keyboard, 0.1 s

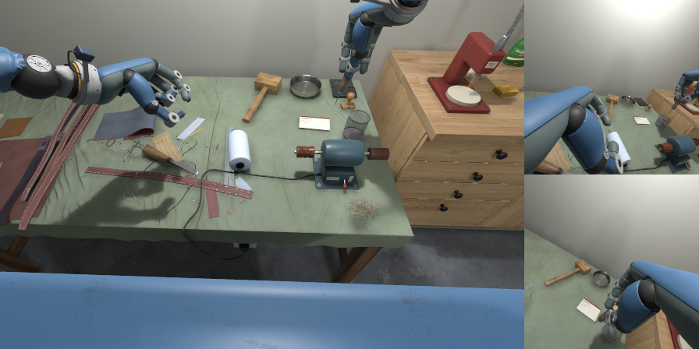R 257 410 718, -8 100 1, 3 0 100, 6, tips 27 58 198, 38 89 200, 7 91 200, -22 85 194. L -209 449 581, 71 71 -2, -3 0 -100, 26, tips 29 -39 176, 30 -111 179, 11 -70 119, -18 -64 106. Camera 740, 0 79 61, 100 0 0

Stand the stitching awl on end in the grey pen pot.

R> d17 f9 w10 l2 x6
